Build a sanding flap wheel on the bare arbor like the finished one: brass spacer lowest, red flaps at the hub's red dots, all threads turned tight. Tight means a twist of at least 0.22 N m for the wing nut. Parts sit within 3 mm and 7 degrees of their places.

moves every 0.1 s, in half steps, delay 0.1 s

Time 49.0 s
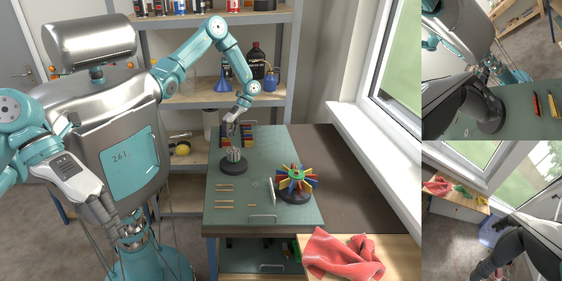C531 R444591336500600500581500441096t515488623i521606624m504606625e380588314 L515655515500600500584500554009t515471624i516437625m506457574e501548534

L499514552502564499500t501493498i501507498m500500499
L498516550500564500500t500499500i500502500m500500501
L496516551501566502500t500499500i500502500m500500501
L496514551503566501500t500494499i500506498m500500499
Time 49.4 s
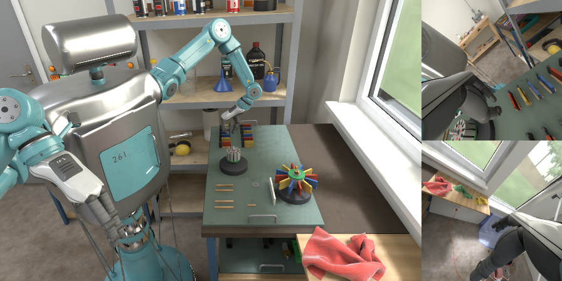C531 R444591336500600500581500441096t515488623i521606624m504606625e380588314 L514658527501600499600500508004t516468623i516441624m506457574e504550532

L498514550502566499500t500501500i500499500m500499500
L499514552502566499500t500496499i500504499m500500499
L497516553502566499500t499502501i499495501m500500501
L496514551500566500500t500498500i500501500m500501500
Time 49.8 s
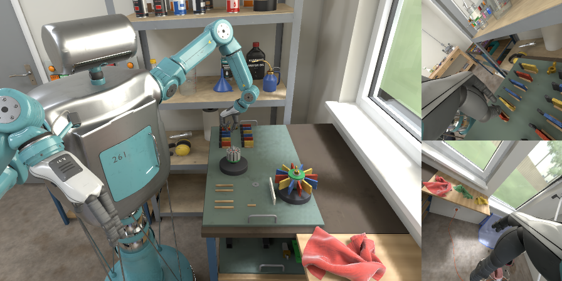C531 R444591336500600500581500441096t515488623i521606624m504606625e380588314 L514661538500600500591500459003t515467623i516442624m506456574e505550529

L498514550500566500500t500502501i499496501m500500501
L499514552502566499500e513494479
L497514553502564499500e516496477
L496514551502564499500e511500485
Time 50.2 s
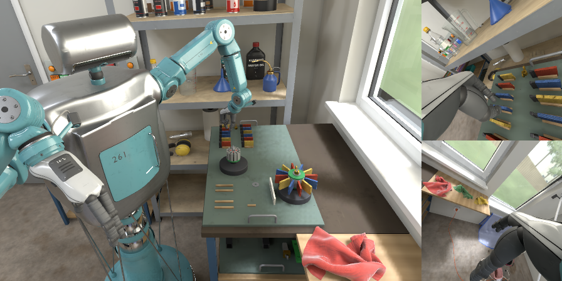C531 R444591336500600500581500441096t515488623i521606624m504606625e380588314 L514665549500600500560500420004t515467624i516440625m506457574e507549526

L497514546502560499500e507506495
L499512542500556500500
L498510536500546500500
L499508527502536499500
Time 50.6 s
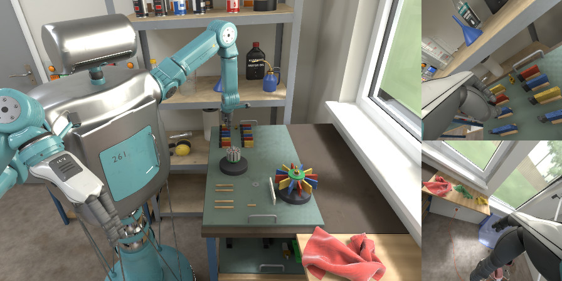C531 R444591336500600500581500441096t515488623i521606624m504606625e380588314 L513668559500600500520500402005t515468624i515439625m506456575e508550525

L500506522502528499500
L500504517500522500500
L501502509500514500500
L501502504
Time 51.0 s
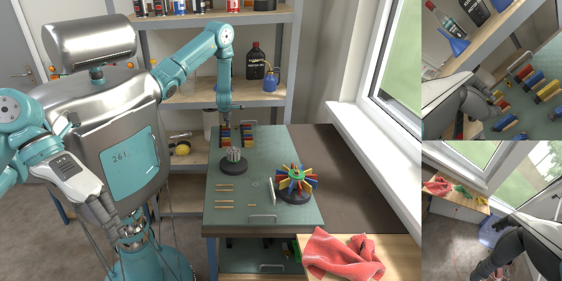C531 R444591336500600500581500441096t515488623i521606624m504606625e380588314 L513669564500600500498500400005t515468624i515439625m506456575e506551530

hold
L501500502
hold
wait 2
L500508500
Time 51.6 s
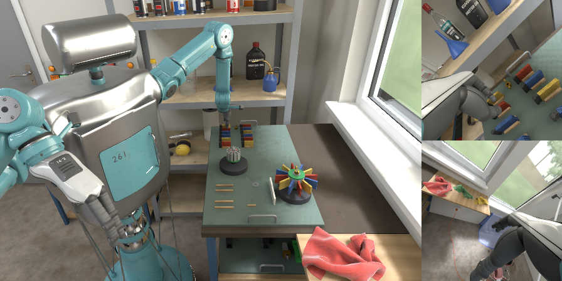C531 R444591336500600500581500441096t515488623i521606624m504606625e380588314 L513669565500600500495500400005t515468624i515439625m506456575e505551531

L499518498500502500500
L499524498
L502522499t500498500i500502500
L500514500t500495500i501504500
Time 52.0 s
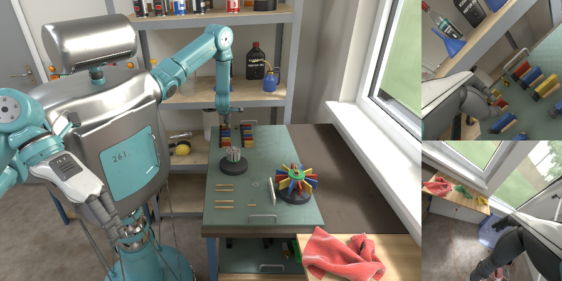C531 R444591336500600500581500441096t515488623i521606624m504606625e380588314 L513673564500600500494500400005t515468624i515439625m506456575e505554532

hold
Lt500496500i501504500
L500500500t500496500i500504500
Lt500496500i500504500
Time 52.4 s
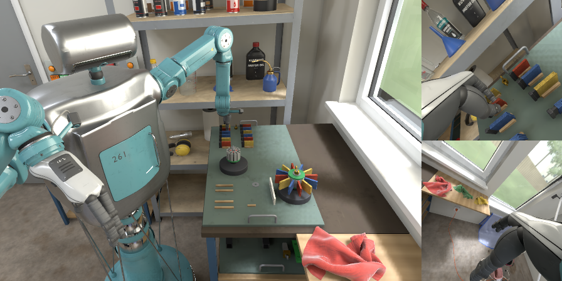C531 R444591336500600500581500441096t515488623i521606624m504606625e380588314 L513674565500600500494500400000t515463624i517443625m506456575e505556533

Lt500498499i500502499
Lt501495498i501505498m500500498
Lt501491496i502509496m500500497
Lm500500497
Lt500491497i501509497m500500497
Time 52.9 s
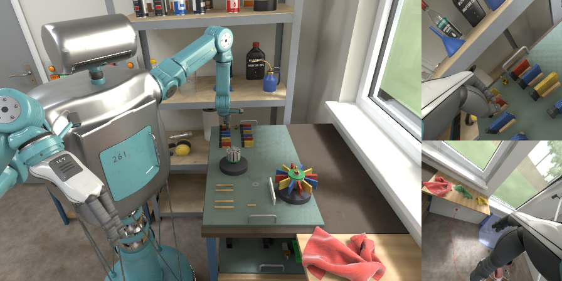C531 R444591336500600500581500441096t515488623i521606624m504606625e380588314 L513674565500600500494500400000t516462624i517445625m506456573e505556533

L500496500m500500497
L500490500m500500497
L502482499t501491497m500500497
L501474497500498500500
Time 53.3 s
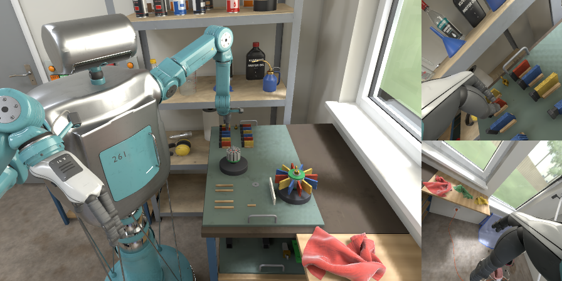C531 R444591336500600500581500441096t515488623i521606624m504606625e380588314 L513673565500600500494500400000t515462624i516445625m506456569e505555533

L500458490500492500500m500500497e506462467
L501444480500484500500e513450445
L503444459500466500500m500500497e529452415
L506454438501452502500e528462410
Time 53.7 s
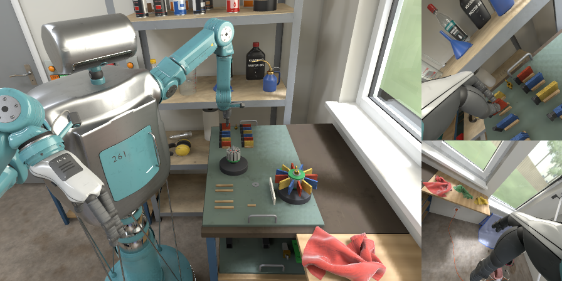C531 R444591336500600500581500441096t515488623i521606624m504606625e380588314 L513665562500600500500500400000t515461624i516445625m506456566e506547526

L510462426503444501500e506466445
L509468414502434499500m500499498e479472502
L504472403498424501500e475484527
L506472392497416502500
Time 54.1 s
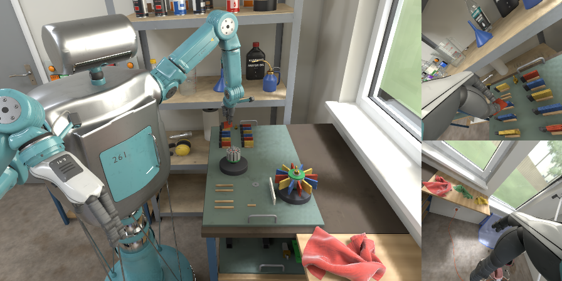C531 R444591336500600500581500441096t515488623i521606624m504606625e380588314 L515656547501600502540502408000t515461624i516445625m506456564e507539515

L509470382498412504500
L510468380498410504500
L509470385499412503500
L508482402499424503500
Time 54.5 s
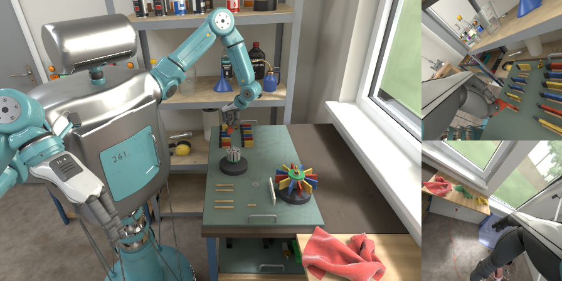C531 R444591336500600500581500441096t515488623i521606624m504606625e380588314 L516649523499600502587502450000t515461624i516445625m506455563e506539517

L507496422497438502500
L505512451498460501500
L502524474498478501500
L502520489
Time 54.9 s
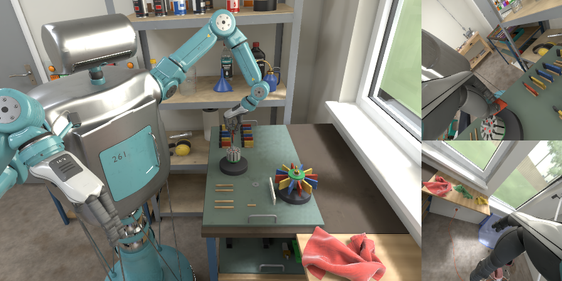C531 R444591336500600500581500441096t515488623i521606624m504606625e380588314 L517648506497600501600503493000t515461624i516445625m506455563e508542517

hold
hold
L500500500
L500500500500498500500
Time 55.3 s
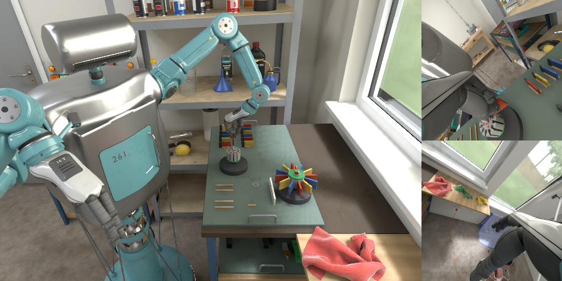C531 R444591336500600500581500441096t515488623i521606624m504606625e380588314 L517650505497600500600503497000t515461624i516445625m506455563e510544518

hold
hold
L500504500499498503500
L498506501501496504500
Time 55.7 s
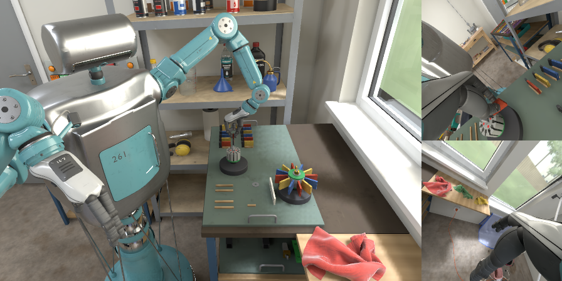C531 R444591336500600500581500441096t515488623i521606624m504606625e380588314 L517650505497600500600503498000t515461624i516445625m506455563e510544518

L500508500
L500506500
L501504502
L501504502
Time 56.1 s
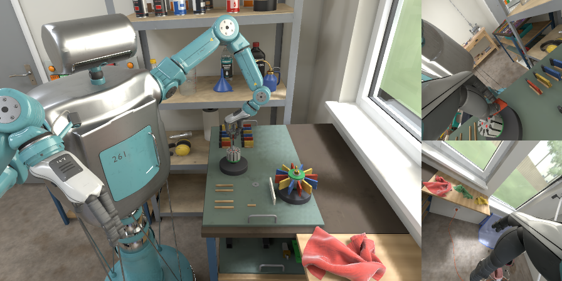C531 R444591336500600500581500441096t515488623i521606624m504606625e380588314 L517652505495600500600505499000t515461624i516445625m506455563e511546518

L498502501
hold
L496500501
L496502501
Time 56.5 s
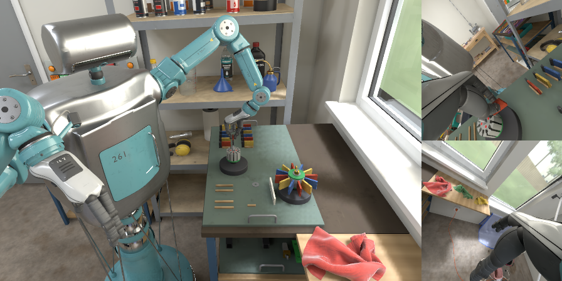C531 R444591336500600500581500441096t515488623i521606624m504606625e380588314 L516652505495600500600505499000t515461624i516445625m506455563e511546518

L500502500
L502502499e504502492
L502504499
L502504499
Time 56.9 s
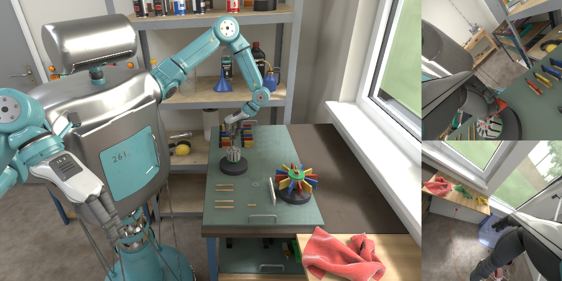C531 R444591336500600500581500441096t515488623i521606624m504606625e380588314 L516653505495600500600505499000t515461624i516445625m506455563e511546518

hold
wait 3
L500502500
hold
L500500500
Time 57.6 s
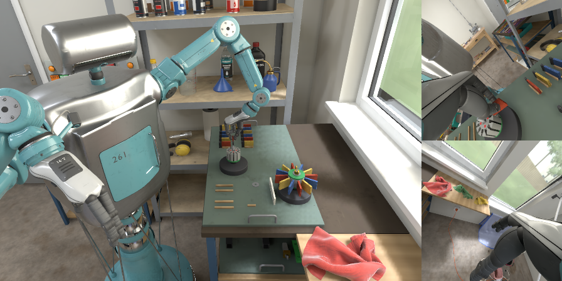C531 R444591336500600500581500441096t515488623i521606624m504606625e380588314 L516653505495600500600505499000t515461624i516445625m506455563e511547517

hold
L500500500
L500510500
L500520500
L500524500501500502500
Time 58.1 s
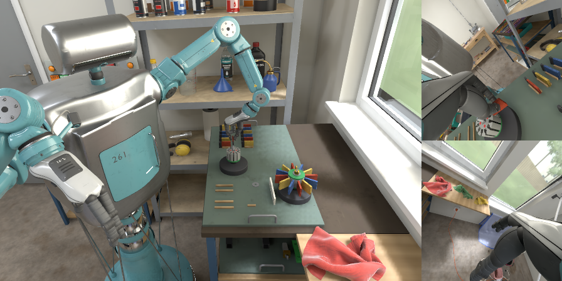C531 R444591336500600500581500441096t515488623i521606624m504606625e380588314 L516654505495600500600505499000t515461624i516445625m506455563e512547517

L502526499
L500524500
L500520500t501493498i501507497
L500512500t500498499i500502499
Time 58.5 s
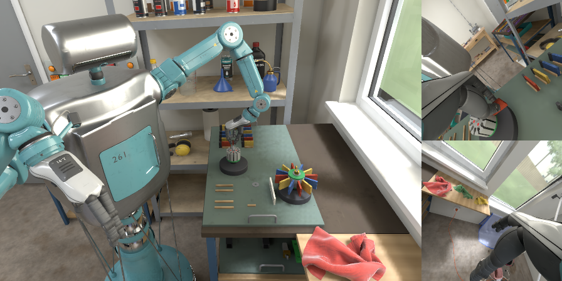C531 R444591336500600500581500441096t515488623i521606624m504606625e380588314 L517659505494600501600506499000t515461624i516445625m506455563e514552517

Lt500501500i500499500
Lt500501500i500499500
Lt500502500i500498500
Lt500502500i499498500
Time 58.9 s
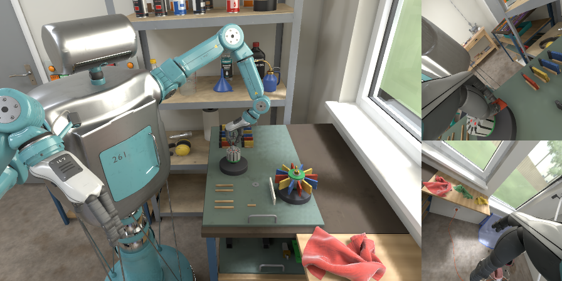C531 R444591336500600500581500441096t515488623i521606624m504606625e380588314 L517661505494600501600506499000t515463624i516444625m506455563e515553517

Lt500504500i499496500
Lt500503500m500501503
Lm500501504
Li500498500m500501508
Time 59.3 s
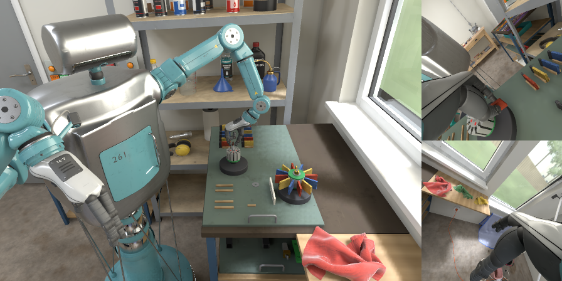C531 R444591336500600500581500441096t515488623i521606624m504606625e380588314 L517661505494600501600506499004t515466624i516440625m506455563e515553517

L500498500t501501500
L500492500
L500486500m500500502
L500478500m500500502
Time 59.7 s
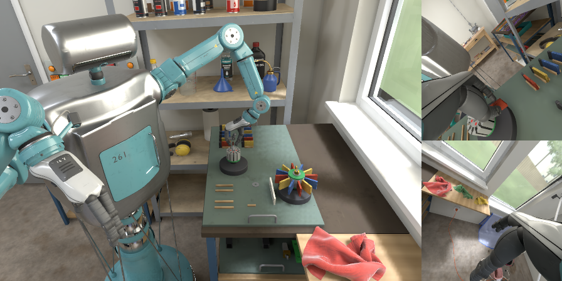C531 R444591336500600500581500441096t515488623i521606624m504606625e380588314 L517660505494600501600506499005t515467624i516438625m506456571e515552517

L499472503500502500500m500500502
L499472513500510500500m500500502
L497476531500520500500
L496494558500540500500
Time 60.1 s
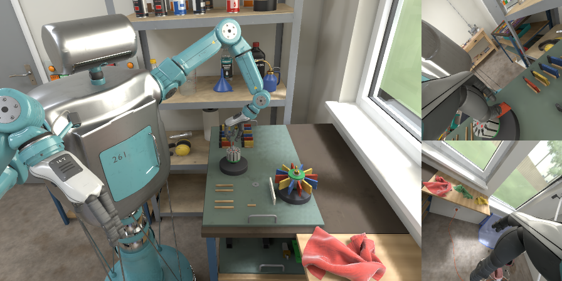C531 R444591336500600500581500441096t515488623i521606624m504606625e380588314 L516655506495600501600505496005t516468624i516438625m507457573e512548517

L494512584499558498500
L493522607499572498500e496492501
L492526619501582497500e496490498
L492528627499586496500e498492497
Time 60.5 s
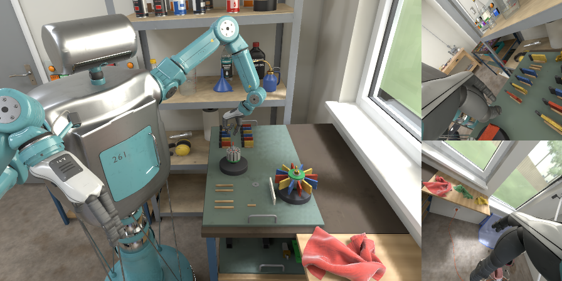C531 R444591336500600500581500441096t515488623i521606624m504606625e380588314 L516656523496600502591504458005t516468624i516438625m507457574e510546518

L493528624498586497500
L493524614499578498500
L494522601501570497500e516514484
L492520595499566498500e509520503
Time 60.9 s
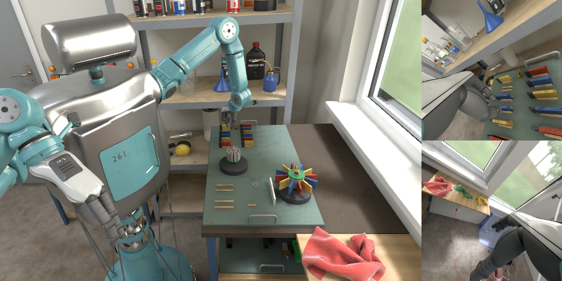C531 R444591336500600500581500441096t515488623i521606624m504606625e380588314 L515662549499600501550502413005t516468624i516438625m507457574e510545518

L492518591498564501500e477518555
L493520582499556498500e456516581
L495526559499540498500e463520566
L498522533500524500500
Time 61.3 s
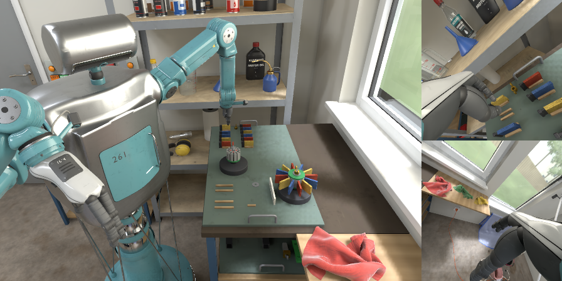C531 R444591336500600500581500441096t515488623i521606624m504606625e380588314 L514666568500600500506500400005t516468624i516438625m507457574e507549527

L500512514502512499500
hold
L499502503
hold
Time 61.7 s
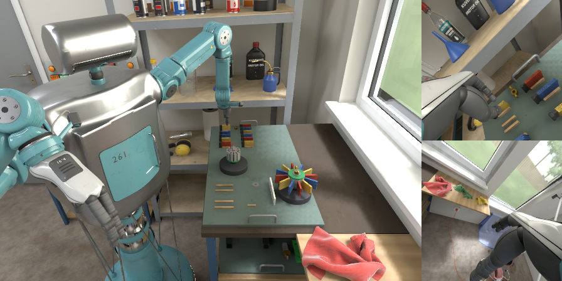C531 R444591336500600500581500441096t515488623i521606624m504606625e380588314 L514669573500600500494500400005t516468624i516438625m507457574e504552532

hold
hold
L500510500
L500520500498498501500
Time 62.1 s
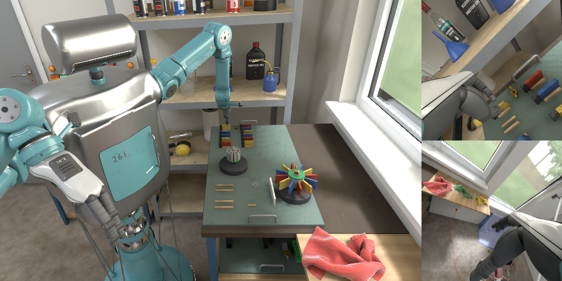C531 R444591336500600500581500441096t515488623i521606624m504606625e380588314 L514669573500600500495500400005t516468624i516438625m507457574e504552533

L500526500
L502524499t500499500i500502500
L499514498t499497500i500504500
hold
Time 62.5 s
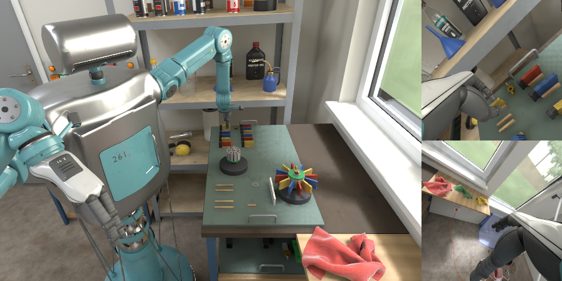C531 R444591336500600500581500441096t515488623i521606624m504606625e380588314 L514674573500600499495499400004t516467624i516439625m507457574e504556535

Lt500497500i501504500
Lt500497500i500504500
Li500504500
Lt500497500i500505500
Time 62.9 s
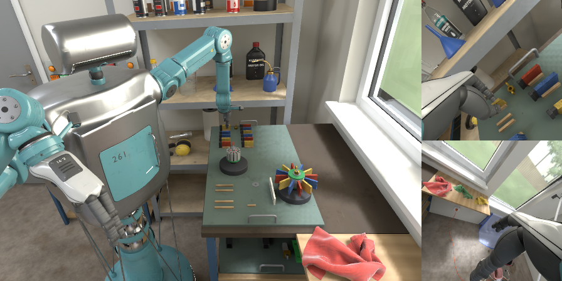C531 R444591336500600500581500441096t515488623i521606624m504606625e380588314 L514674573500600500495500400000t515464624i516444626m507457574e504557535

Lt501500500i500502499
Lt501496499i501505498m500500499
Lt501492497i502508496m500500497
Lt501490497i502509497
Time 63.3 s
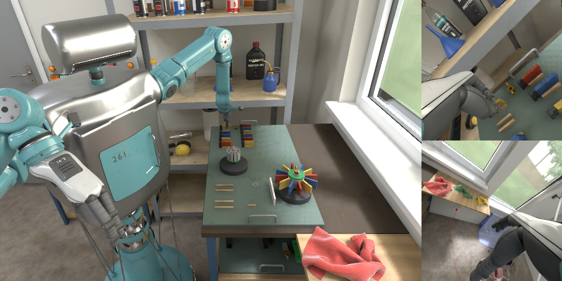C531 R444591336500600500581500441096t515488623i521606624m504606625e380588314 L514674573500600500495500400000t515463624i516446625m507457573e504557535

L500496500m500500497
L500490500i501509497m500500497
L500482500m500500497
L501474497m500500497
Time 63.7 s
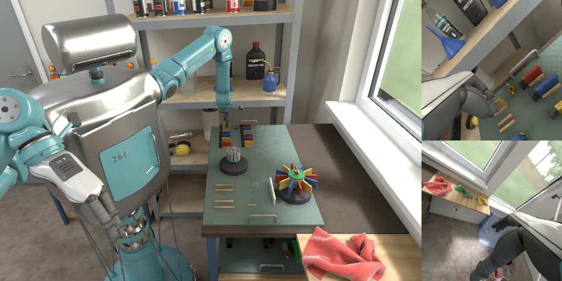C531 R444591336500600500581500441096t515488623i521606624m504606625e380588314 L514673573500600500495500400000t516462624i517446625m507456569e504556535

L499458488500490500500
L500444478500480500500m500500497
L500450464501468502500e537460419
L498464451501458502500m500500497e552478399
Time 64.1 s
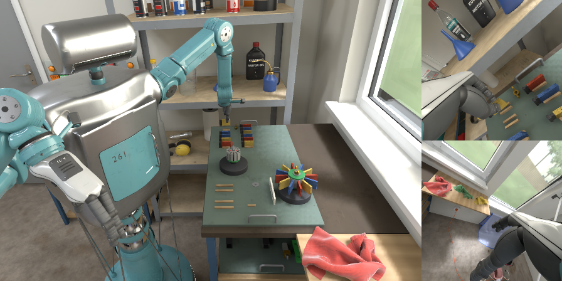C531 R444591336500600500581500441096t515488623i521606624m504606625e380588314 L513663570500600500506500400000t515462624i517446625m507456566e505548528

L499472445500452500500e536482417
L500474437502442499500e496472473
L496474416500424500500m500499499e471470515
L491476395498408501500
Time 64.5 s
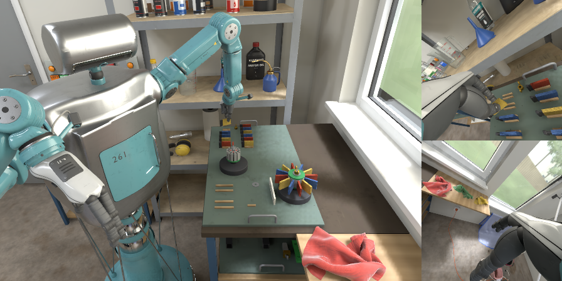C531 R444591336500600500581500441096t515488623i521606624m504606625e380588314 L513657557501600502544501410000t515462624i517446625m507456563e511543513

L491476385499400503500
L494474385498400504500
L495474387498400504500
L495474390499402503500
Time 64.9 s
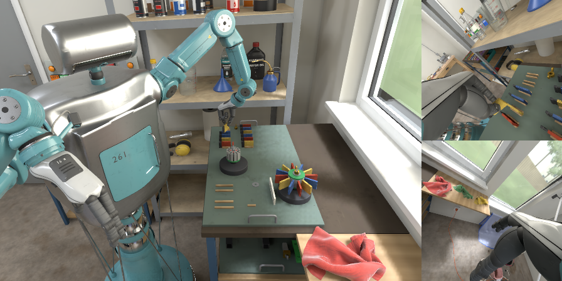C531 R444591336500600500581500441096t515488623i521606624m504606625e380588314 L511651533499600501592502461000t515462624i517446625m507455563e506539517

L496476391498402501500
L496480401498410501500e487492509
L496492416499424503500
L497506439499442503500
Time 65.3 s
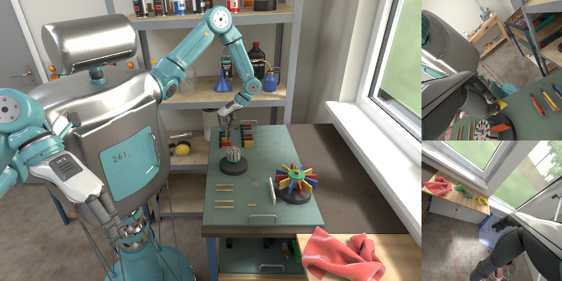C531 R444591336500600500581500441096t515488623i521606624m504606625e380588314 L510647511498600500596502527000t515462624i517446625m507455563e504537518

L500522464498464501500
L499524484497482499500
L498514494
L499504498
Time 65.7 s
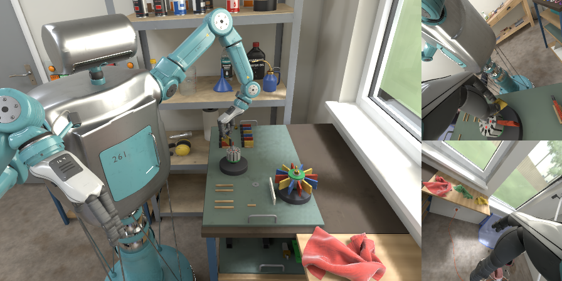C531 R444591336500600500581500441096t515488623i521606624m504606625e380588314 L509650504497600499587503549000t515462624i517446625m507455563e505540521

L500502500
hold
hold
hold
L500502500502500499500
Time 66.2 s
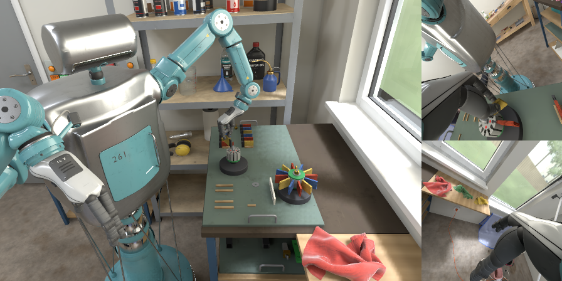C531 R444591336500600500581500441096t515488623i521606624m504606625e380588314 L509651504497600498587503549000t515462624i517446625m507455563e505540521

L499504498502500496500
L500504500
L501504502
L501504502
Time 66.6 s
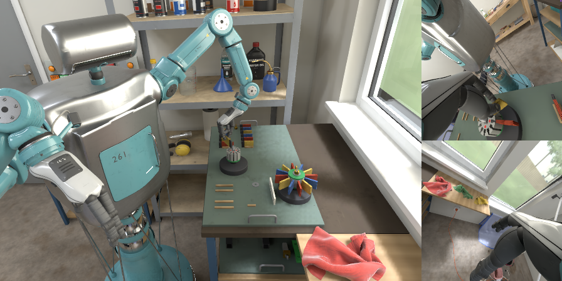C531 R444591336500600500581500441096t515488623i521606624m504606625e380588314 L509651504499600499587501549000t515462624i517446625m507455563e505540521

L500504500
L497502499
hold
L497500499
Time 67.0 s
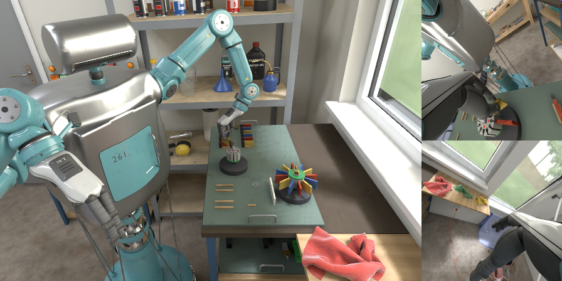C531 R444591336500600500581500441096t515488623i521606624m504606625e380588314 L509652504499600499587501549000t515462624i517446625m507455563e505541521

L497502499
hold
L500502500
L503504501
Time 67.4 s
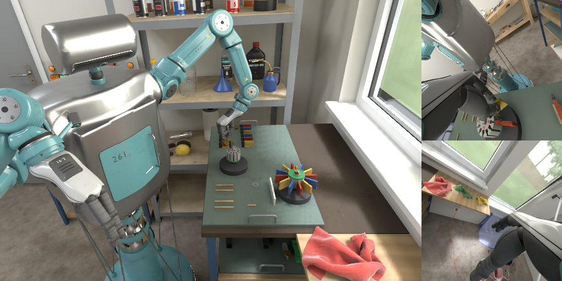C531 R444591336500600500581500441096t515488623i521606624m504606625e380588314 L509652504499600499587501549000t515462624i517446625m507455563e505541521

L503504501
hold
hold
L499502498
hold
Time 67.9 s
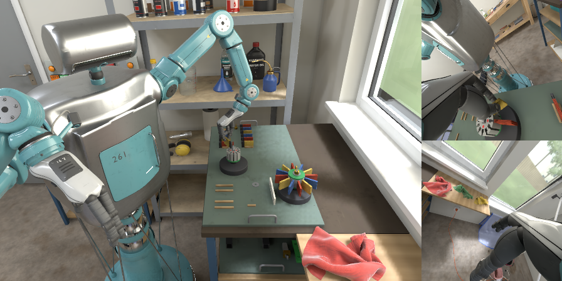C531 R444591336500600500581500441096t515488623i521606624m504606625e380588314 L509653504499600499587501549000t515462624i517446625m507455563e506541521

L500500500
hold
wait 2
L500510500
L500520500
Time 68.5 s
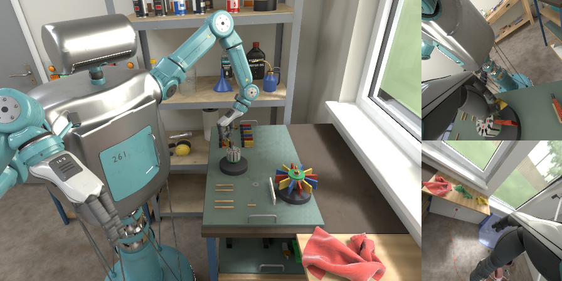C531 R444591336500600500581500441096t515488623i521606624m504606625e380588314 L509653503499600499587501549000t515462624i517446625m507455563e506541521

L500526500
L502526499500502500500
L502524499
L500520500t501493498i501507498
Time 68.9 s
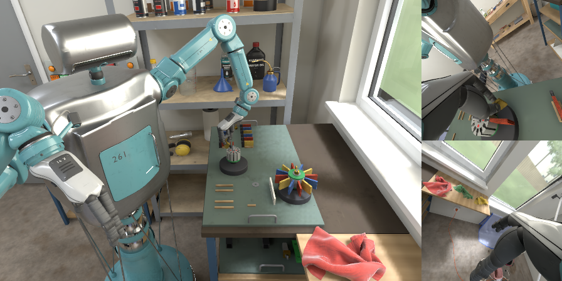C531 R444591336500600500581500441096t515488623i521606624m504606625e380588314 L509658503499600499588501548000t515462624i517446625m507455563e508546522

L500512500t500498499i500502499
Lt500501500i500499500
Lt500501500i500499500
Lt500502500i500498500
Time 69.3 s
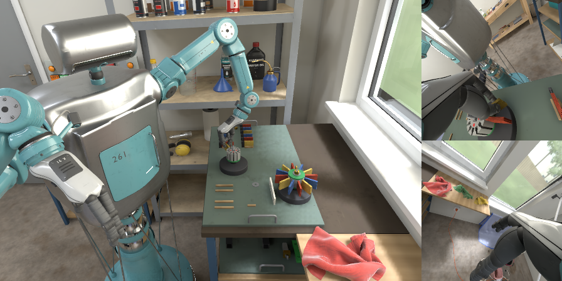C531 R444591336500600500581500441096t515488623i521606624m504606625e380588314 L509661503499600499588501548000t515463624i516445625m507455563e509548522

Lt500502500i500498500
Lt500504500i499496500
Lt500503500i499495500m500501503
Lm500500504
